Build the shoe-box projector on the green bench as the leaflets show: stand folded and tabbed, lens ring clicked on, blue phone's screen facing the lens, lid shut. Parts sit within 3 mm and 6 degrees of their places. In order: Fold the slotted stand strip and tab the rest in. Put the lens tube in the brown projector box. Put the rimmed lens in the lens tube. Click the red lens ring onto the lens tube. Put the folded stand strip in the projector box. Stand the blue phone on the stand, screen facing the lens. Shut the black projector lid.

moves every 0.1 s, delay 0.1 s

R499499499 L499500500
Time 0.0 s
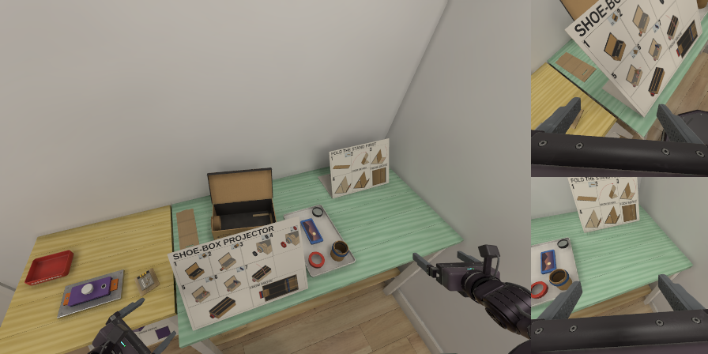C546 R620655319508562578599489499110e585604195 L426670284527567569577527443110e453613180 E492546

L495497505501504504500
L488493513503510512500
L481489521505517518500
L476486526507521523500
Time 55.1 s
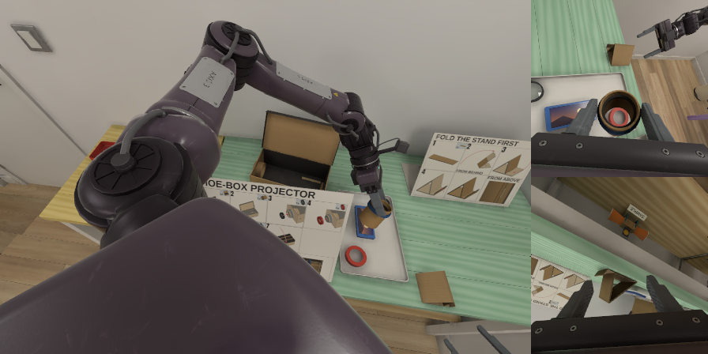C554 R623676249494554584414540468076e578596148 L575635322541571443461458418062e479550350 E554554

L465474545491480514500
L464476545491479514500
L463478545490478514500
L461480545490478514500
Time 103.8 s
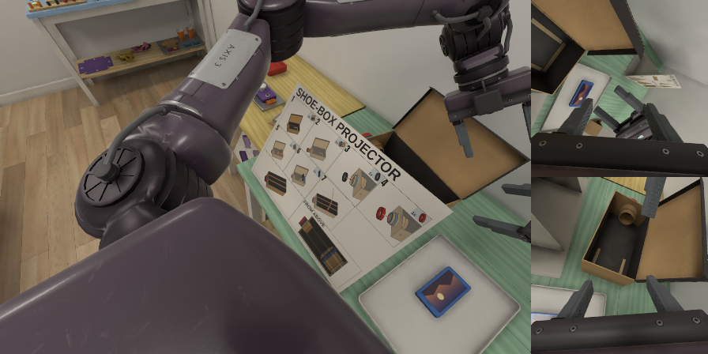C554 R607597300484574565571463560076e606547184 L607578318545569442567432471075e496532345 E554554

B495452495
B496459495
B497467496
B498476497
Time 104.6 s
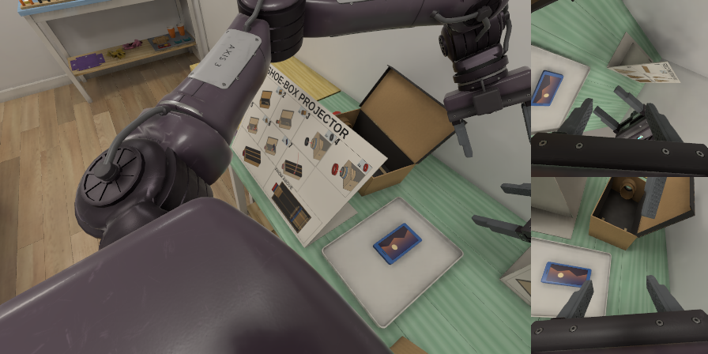C554 R607597300484575565571463560076e607547181 L607578318545568442567432471075e498532342 E554554

hold
hold
hold
hold
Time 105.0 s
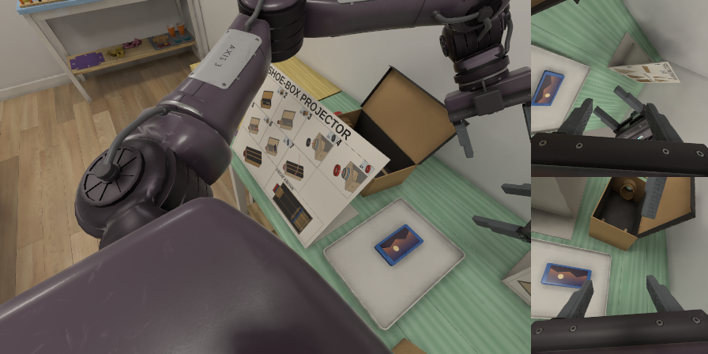C554 R607597300484575565571463560076e608547180 L608578318545568442567432471075e499532341 E554554

hold
hold
R492509499501501499494
R484519497502503499500 L497499496500500500519
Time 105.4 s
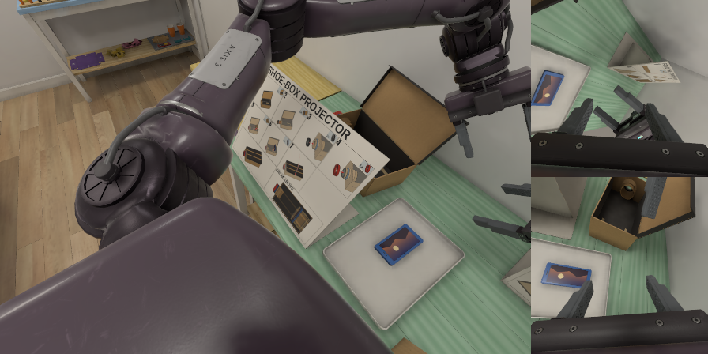C554 R607597300485574565571463560076e608547180 L607578318545568442567432471075e499532341 E554554

R477528496503506498500 L486500482
R473532496504507497500 L473499467
R475529497504505498500 L463493460501502498500
R481521497503503499500 L457487459502505495500
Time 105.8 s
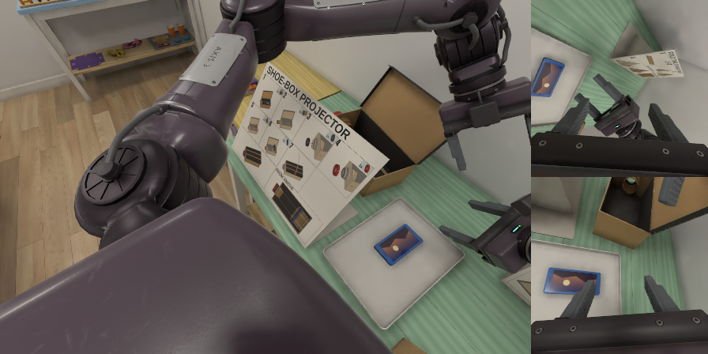C554 R597611299492572569574458552070e607554176 L600577308545568442567432471092e492534344 E554554

R490511498502502499500 L454487459504510489500
L453488459507516483500e459507508
L456494460510521479500e464504504
L461502459513523477500
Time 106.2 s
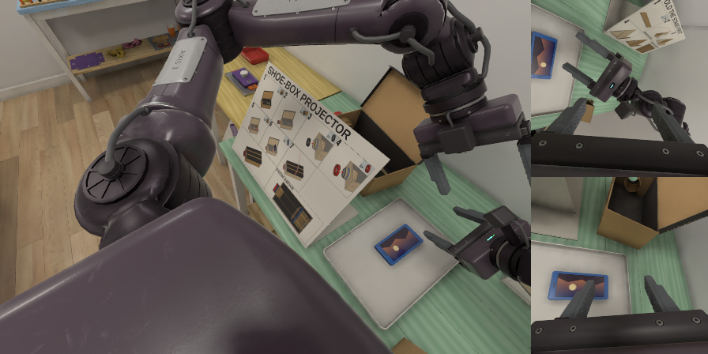C554 R594615299495570571575456549070e607558175 L582573292547565441550425458094e474538349 E554554

L469512460516524478500
L477519461519524479500
L484525461520525481500
L489529460521525483500
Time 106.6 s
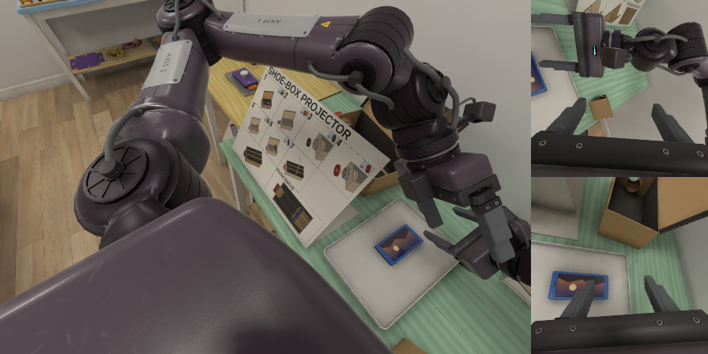C554 R594615299495570571575456549070e607558175 L568579273547564439497432426094e467539350 E554554

L493533458523525486500e542490495
L495536456524526488500e555486489
L498537455524526491500e565486482
R499499499 L500538454523527493500e573484468
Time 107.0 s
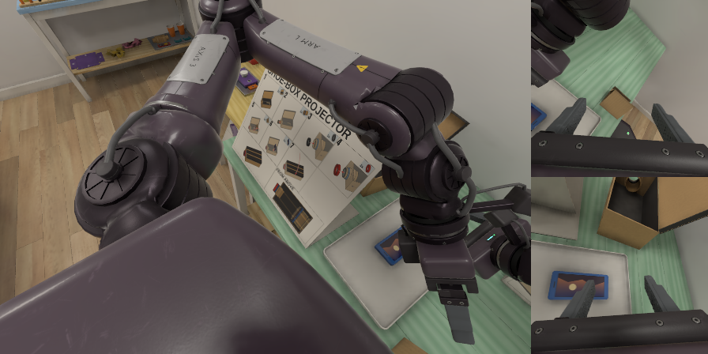C554 R594615299495570571575456549070e607558175 L565594254538576447454466418094e484535347 E554554

L500541455523528495500e574485456
L499543458523527498500
L499540470519523500500
L498534483514517500500
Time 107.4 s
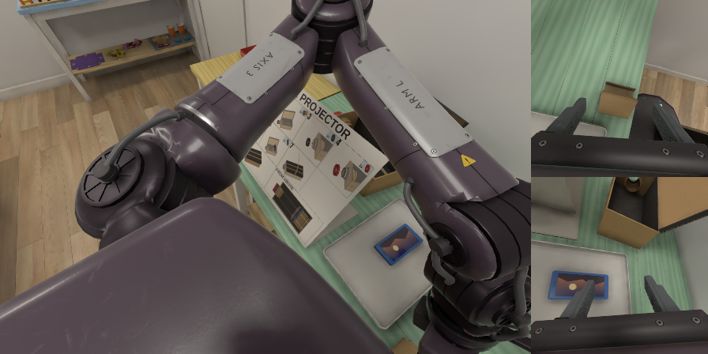C554 R594615299495570571575456549070e606558175 L565613236523590463421495438094e516529329 E554554

L497520493507509500500
L498506499502503500500
hold
hold
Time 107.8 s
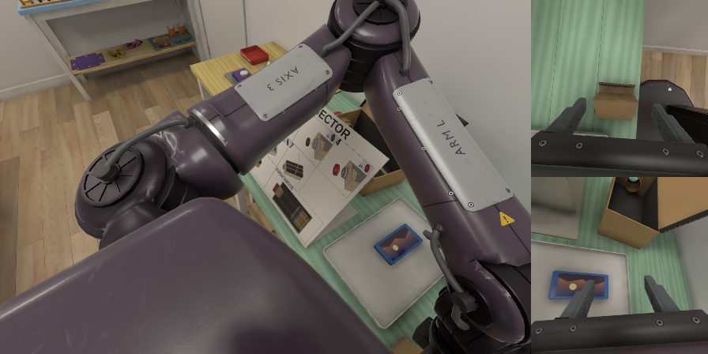C554 R594615299495570571575456549070e606558175 L565621233519593469414500448094e526530319 E554554

hold
hold
hold
R498499501 L498499501
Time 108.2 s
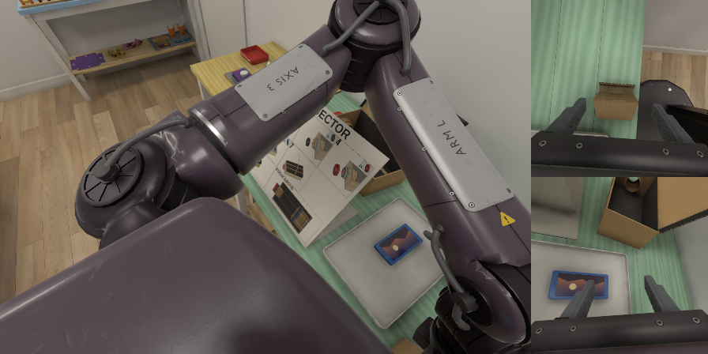C554 R594615299495570571575456549070e606558175 L565621233519593469414500448094e526529319 E554554

hold
hold
L499499500
hold
L500505500
